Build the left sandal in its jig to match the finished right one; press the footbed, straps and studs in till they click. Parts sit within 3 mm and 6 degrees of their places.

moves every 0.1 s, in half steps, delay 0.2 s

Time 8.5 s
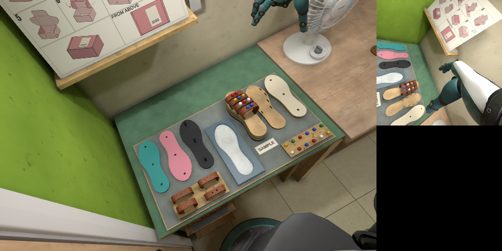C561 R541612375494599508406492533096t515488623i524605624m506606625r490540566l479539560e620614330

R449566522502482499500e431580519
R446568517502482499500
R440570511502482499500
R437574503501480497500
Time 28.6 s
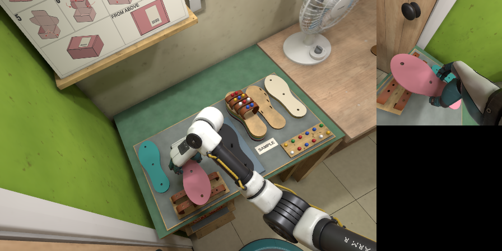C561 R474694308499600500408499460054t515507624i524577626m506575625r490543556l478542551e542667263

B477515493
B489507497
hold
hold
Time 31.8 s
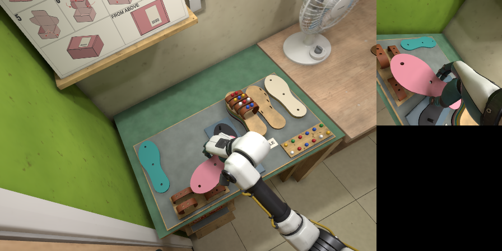C561 R498694319499600500423499564054t515507624i524577626m506575625r490543556l478542551e559679245

R518498517500540500500
R517498515500540500500
R516496513502540499500
R515496512502540499500
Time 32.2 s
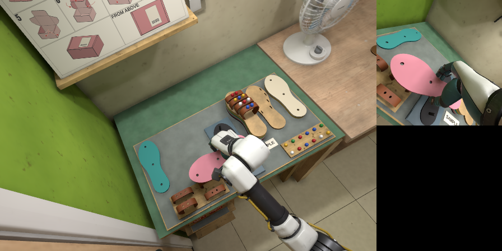C561 R502694322499600500442499581054t515507624i524577626m506575625r490543556l478542551e558679244

R515496512500540500500
R515496512500540500500
R513496513500540500500
R512496511502540499500
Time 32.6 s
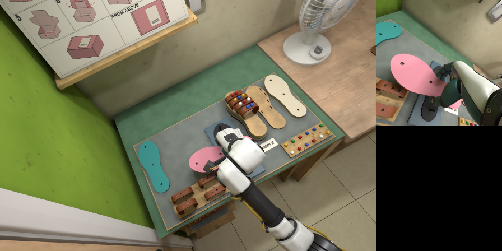C561 R505694326499600501470499595054t515507624i524577626m506575625r490543556l478542551e556678243

R511496509502540499500
R512496507500538500500
R513494508500540500500
R510496508500540500500
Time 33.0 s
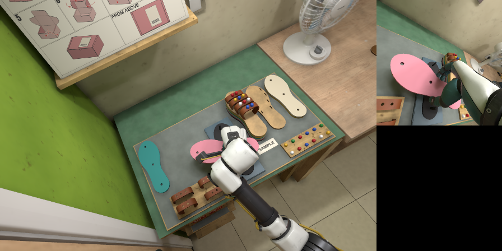C561 R508694328500600501497499600054t515507624i524577626m506575625r490543556l478542551e553676243

R510496508502540499500
R509496506502540499500
R508496504499540498500
R506494506500540500500
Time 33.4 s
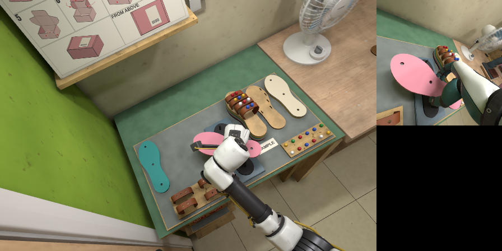C561 R510694330500600501522499598054t515507624i524577626m506575625r490543556l478542551e550674245

R508496504500540500500
R507496503500540500500
R506496501500538500500
R506500501500538500500
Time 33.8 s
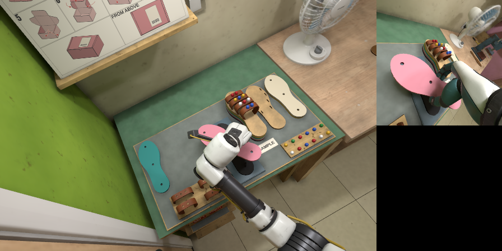C561 R511694332500600501551499586054t515507624i524577626m506575625r490543556l478542551e546668249

R506504501502536499500
R503508501502534499500
R502512499501532502500
R502514499501532502500
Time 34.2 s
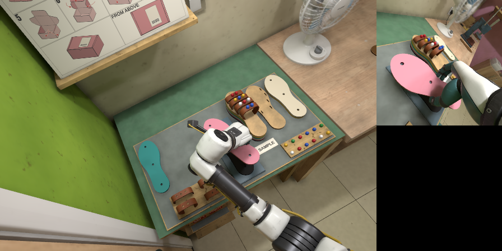C561 R512695332501600501569499572054t515507624i524577626m506575625r490543556l478542551e543665251

R502514499501532502500
R503514498503530501500
R502510499503524501500
R501508497501518502500
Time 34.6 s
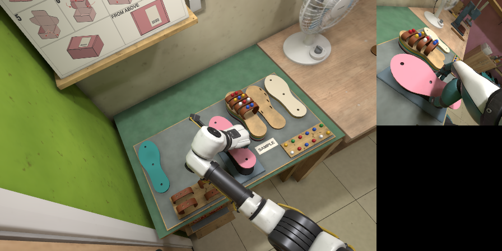C561 R512699333500600502585499553054t515507624i524577626m506575625r490543556l478542551e540658255

R501500497501510502500
hold
hold
hold
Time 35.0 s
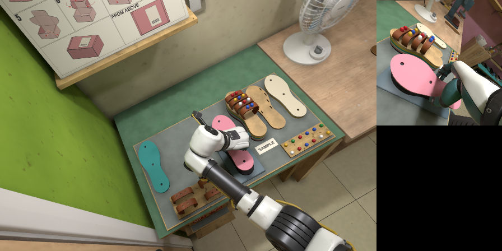C561 R513700333500600503589499545054t515507624i524577626m506575625r490543556l478542551e539656256

hold
R502504496502498503500
R505512497505496504500
R507518496505496504500
R505514497507496503500
R505510497505498504500
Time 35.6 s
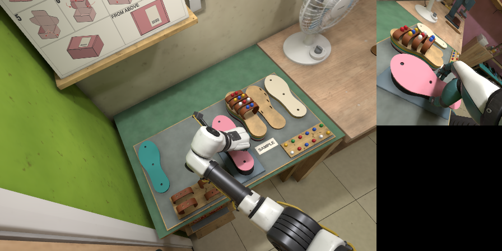C561 R513703333498600505588500547054t515507624i524577626m506575625r490543556l478542551e541660255

R501506497504498502500
R502504499
R502500499
R500498500
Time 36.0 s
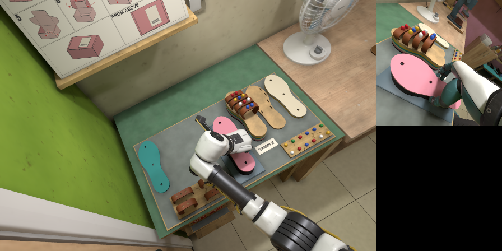C561 R514705333496600508588500548054t515507624i524577626m506575625r490543556l478542551e542662253

R496496498
R497496495
R499496491
R502498492
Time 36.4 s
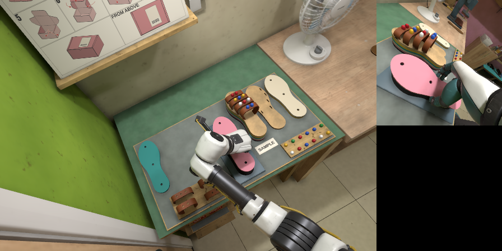C561 R513706333496600507588500548054t515507624i524577626m506575625r490543556l478542551e542662253

R504498495
R503498498
R503498501497500499500
R500498500
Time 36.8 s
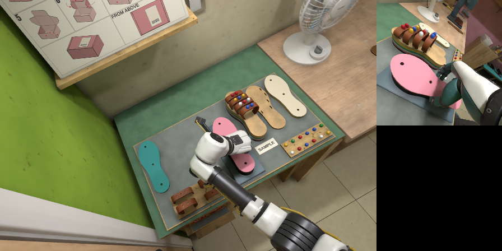C561 R514706333496600508588500548054t516507624i524577626m506575625r490543556l478542551e543663253

R497498499496502498500
R496500498496500498500
R498500497496498498500
R501500497496500498500
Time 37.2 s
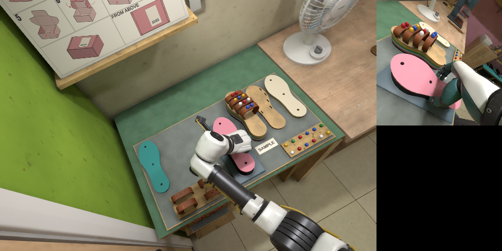C561 R514706333497600505588500548054t516507624i524577626m506575625r490543556l478542551e541660255

R502498499
R502496499497502499500
R501498497496500498500
R499496498
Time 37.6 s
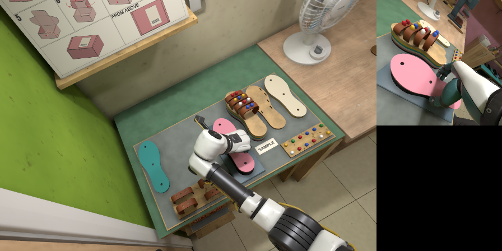C561 R514707333498600503588500548054t516507624i524577626m506575625r490543556l478542551e541659256

hold
hold
hold
hold
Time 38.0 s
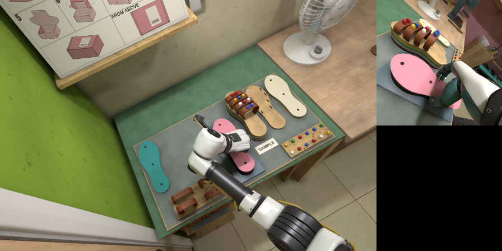C561 R513707333499600501588500548054t516507624i524577626m506575625r490543556l478542551e540657256

hold
hold
R502496496
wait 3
R501514497t501515499i500493499m499492498
R501530497t501517499
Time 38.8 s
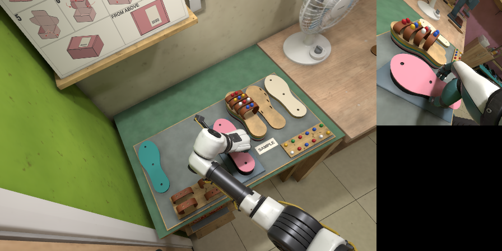C561 R514707333499600501588500548054t516507624i524577626m506575625r490543556l478542551e541658256

R501538497
R501532497t501513499i500495499m500494498
R501518497t500504500i500498500m500498500
Rt500499500i500501500m500501500
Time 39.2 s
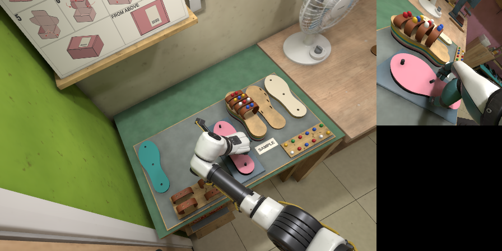C561 R514714333500600501588500548054t516507624i524577625m506575625r490543556l478542551e540657257

Rt500497500i500503500m500503500
Rt500495500i500505500m500505500
Rt500492500i500512500m500515500r500498504l501498502
Rt500496500i500510500m500512500l501497503
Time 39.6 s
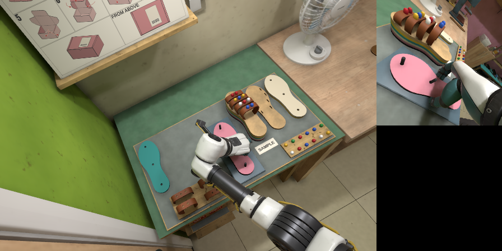C561 R514715333499600501588500548060t516504624i524580625m506578625r490543556l478542551e540657257

Rt499502500i499506500r500498507l500499504
Rt499505500l500499503
Rr500500503
R501492497t500502500r500500502l500500502
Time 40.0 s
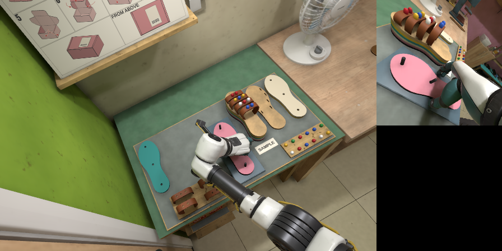C561 R514715333499600501588500548072t515502624i524590626m506590625r490541562l478540555e540657257

R501474497r500500502l500500502
R501452497
R501438497r500500502l500500502
R501438494
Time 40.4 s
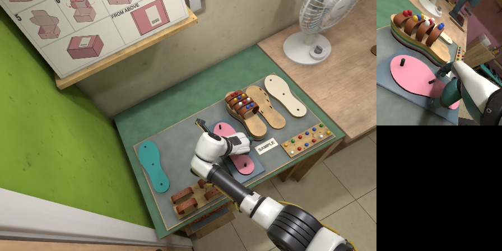C561 R514711334499600501588500548071t515504624i523589626m506590625r490541565l478539557e541658256

R499460496l500500502
R499482496l501500501
hold
R501496497
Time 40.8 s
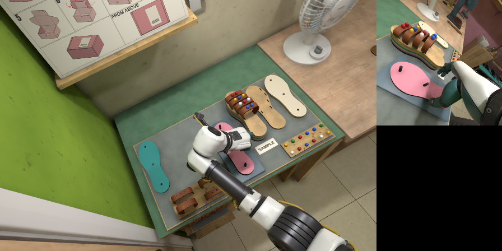C561 R514703333499600501588500548071t515504624i523589626m506590625r490541566l479539559e540658256

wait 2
R501466497t500499500i500501500m500501500
R501434497
R499408498501496502500
R502412496500488500500
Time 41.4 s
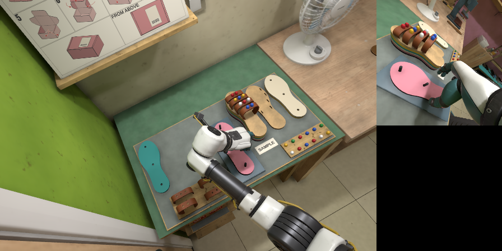C561 R514700333499600501588500548071t515504624i523590626m506590625r491541566l479539559e540657256

R503438498500476500500
R505472497500466500500
R506494498501462497500
R506496498502460499500
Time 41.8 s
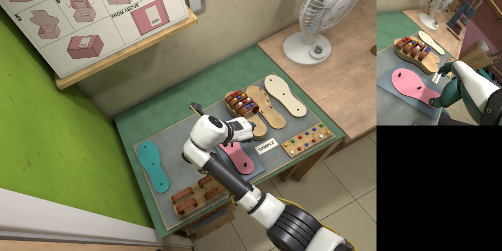C561 R514686333499600501582501557072t515503624i523590626m506590625r491541566l479539559e541659256

R509498499500458500500
R511498498500458500500
R513498498500460500500
R515496497500460500500
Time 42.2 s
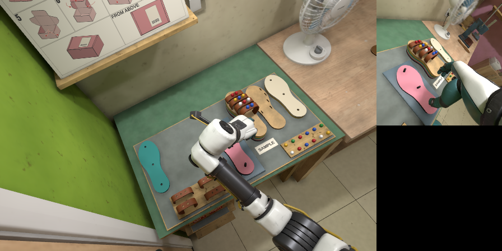C561 R516686334499600501562500578072t515503624i523590626m506590625r491541566l479539559e546666253

R517496501500460500500
R519496499500458500500
R522496500500460500500
R523496499500460500500
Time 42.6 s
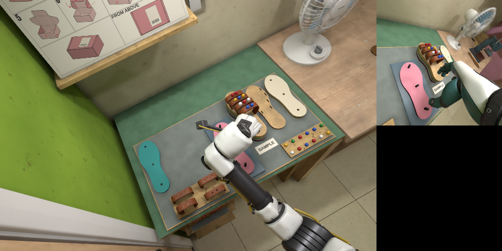C561 R519686334499600500538500592072t515503624i523590626m506590625r491541566l479539559e553672251

R524496501501460502500
R527496501501460502500
R530496502500458500500
R530496502500458500500
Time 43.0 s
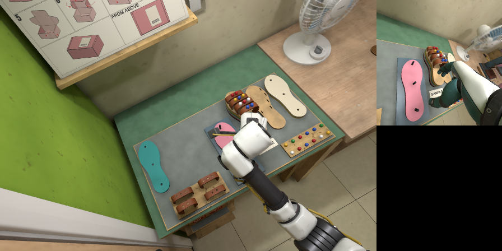C561 R523685334499600500514500599072t515503624i523590626m506590625r491541566l479539559e559675252

R533496502500460500500
R534496501500460500500
R537496502500460500500
R538496503500458500500
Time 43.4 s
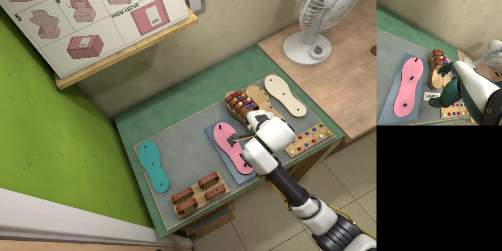C561 R530686336499600500482500598072t515503624i523590626m506590625r491541566l479539559e576679256

R541496504501460502500
R544496504501460502500
R547498502500460500500
R547496502498458501500
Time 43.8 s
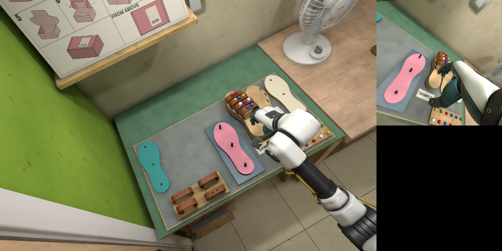C561 R538686337499600500455500589072t515503624i523590626m506590625r491541566l479539559e596676262

R548496504498460501500
R551496505498460501500
R552496506500460500500
R555496507500458500500
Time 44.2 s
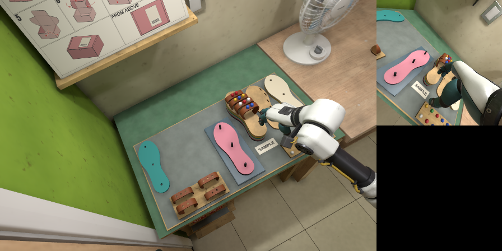C561 R547686338500600499431500572072t515503624i523590626m506590625r491541566l479539559e618666268

R557496506499458503500
R559496506498460501500
R560496508500460500500
R563496508500460500500
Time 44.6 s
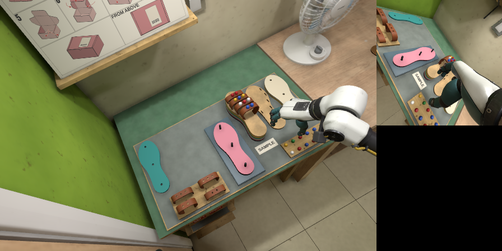C561 R559686339500600499413500549072t515503624i523590626m506590625r491541566l479539559e636646272

R565496507498460501500
R566496509498460501500
R568496508500460500500
R569496507500460500500
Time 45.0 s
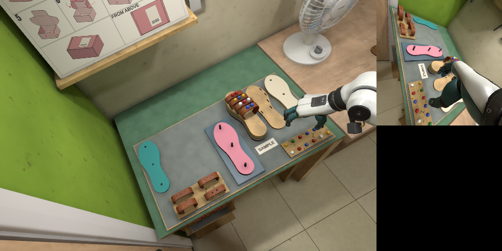C561 R572685341500600499403501523072t515503624i523590626m506590625r491541566l479539559e643631274

R572496507500458500500
R571496506500458500500
R557496503500466500500
R542496501499476498500
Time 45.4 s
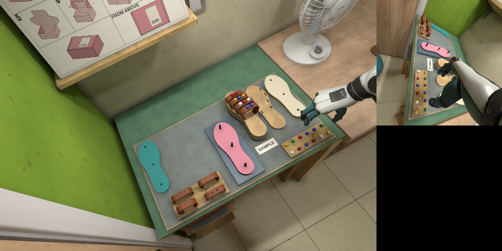C561 R586685344500600500400500495072t515503624i523590626m506590625r491541566l479539559e641631275

R523496499499486498500
hold
hold
hold
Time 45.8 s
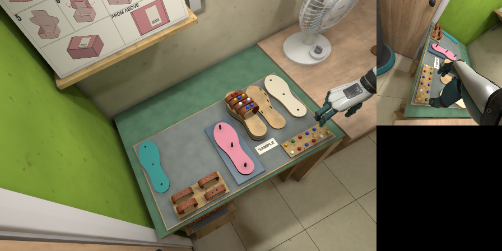C561 R594685345500600499402500480072t515503624i523590626m506590625r491541566l479539559e638633277

hold
hold
R498498494
hold
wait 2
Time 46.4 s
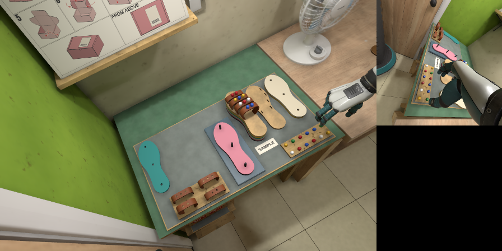C561 R594685344500600499402500480072t515503624i523590626m506590625r491541566l479539559e638633276

B500498502
B501492506
B503483513
B505474520
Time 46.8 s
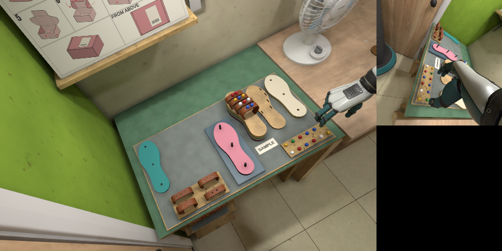C561 R593685345501600499402500479072t515503624i523590626m506590625r491541566l479539559e639633278

B506466527
B507460532
B509456536
B509453538
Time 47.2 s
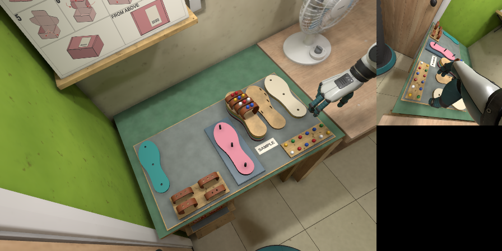C561 R589685359500600499404500472072t515503624i523590626m506590625r491541566l479539559e638634295

B509452539
B509453537
B509456535
B508461532
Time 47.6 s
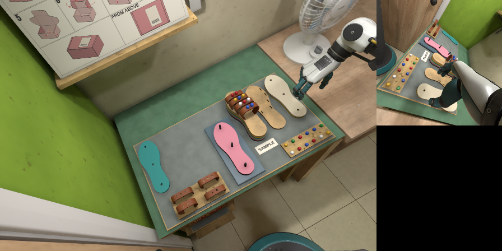C561 R580685375500600499407500463072t515503624i523590626m506590625r491541566l479539559e636633313

B506468526
B504475520
B503483513
B501492506
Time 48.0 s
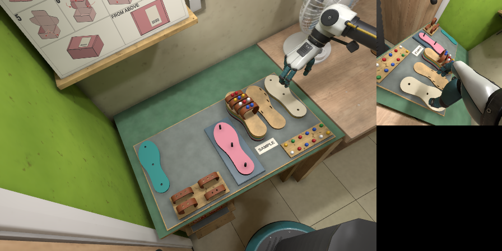C561 R571686390501600499411500455072t515503624i523590626m506590625r491541566l479539559e633633334

hold
hold
hold
hold
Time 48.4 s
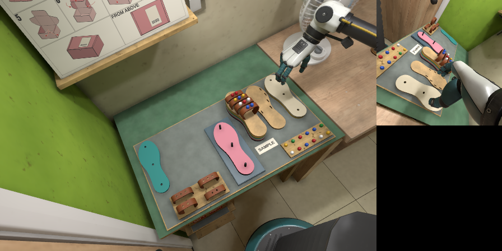C561 R569685392501600499411500454072t515503624i523590626m506590625r491541566l479539559e632633339

hold
hold
hold
hold
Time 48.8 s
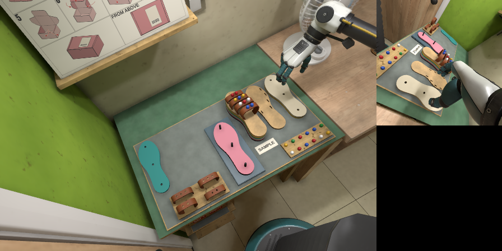C561 R570685392501600499411500454072t515503624i523590626m506590625r491541566l479539559e631633339

R500518493
R501544490501500502500
R499572488
R499582488501502502500
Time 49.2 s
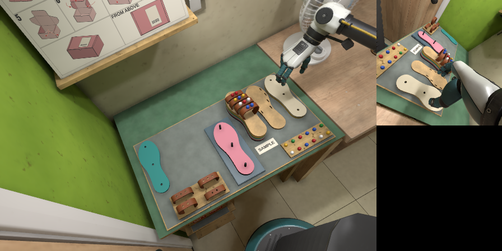C561 R570690391500600499411500454072t515503624i523590626m506590625r491541566l479539559e631635338

R498576489
R499554491
R498526494
R499508496
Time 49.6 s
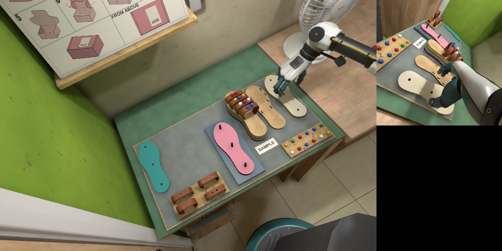C561 R569705390499600499411499455072t515503624i523590626m506590625r491541566l479539559e629644336

hold
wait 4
R501494497
hold
hold
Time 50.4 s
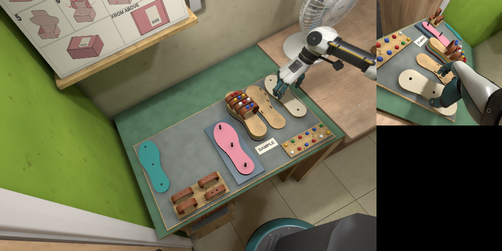C561 R569706390499600500411499455072t515503624i523590626m506590625r491541566l479539559e628645336

hold
R502520496
R505542497498500501500
R504554495
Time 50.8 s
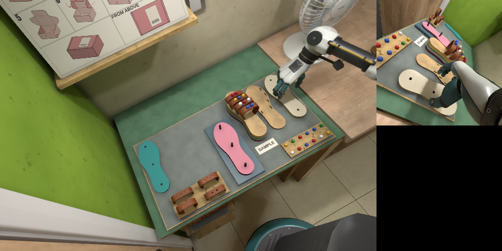C561 R570707390499600500411500455072t515503624i523590626m506590625r491541566l479539559e628645335

R502546496t500505500i500496500m500495500
R502534496
R501518497t500505500m500495500
R499506496t500505500i500496500m500495500
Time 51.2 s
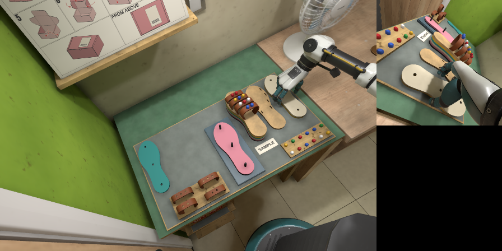C561 R570717390499600499411498455066t515506624i523587626m506587625r491541566l479539559e623651334

Rt500504500i500496500m500495500
Rt500504500i500496500m500495500
Rt500499500i500496500m500499500
Ri500495500
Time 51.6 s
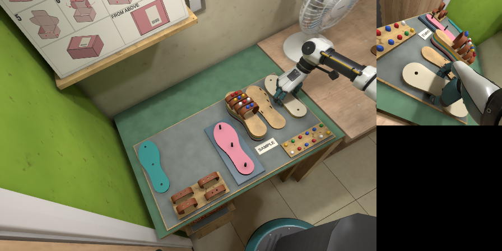C561 R570719390499600499411499454057t515510624i523583626m506582626r491541566l479539559e622652333

hold
Ri500495500
Rt500504500i500499500m500498500
Rt500509499i500497499m500496499r500500498l500500499
Rt501515499i500495499m500494499r500500497l500500497
